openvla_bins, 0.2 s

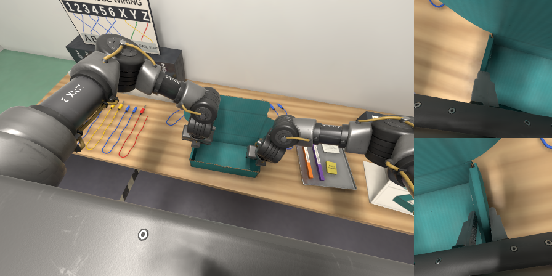R 212 83 779, 3 23 97, 98 17 -7, 22. L -47 16 760, -13 27 95, 98 20 7, 0. Base. Camera 743, 0 -53 -85

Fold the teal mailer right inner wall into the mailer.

128 128 128 128 128 128 28 128 128 128 128 128 128 1 128 128 128
